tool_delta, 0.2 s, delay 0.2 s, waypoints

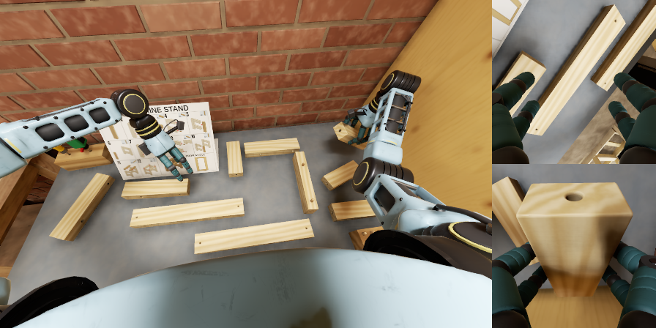R 423 528 451, -9 100 1, -9 -2 100, 56, tips 18 -36 130, 19 37 131, -19 37 131, -19 -36 131. L -221 483 274, 27 92 -29, 65 -40 -64, 84, tips 19 50 131, 19 -50 131, -19 -49 131, -19 50 131. Base. Camera 1449, 0 86 51, 100 0 0

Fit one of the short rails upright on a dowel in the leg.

R519483461499524500485t500524494i500462488m500462488r500537488 L500499500500500500501t500500500i500500500m500500500r500500500 B500500500
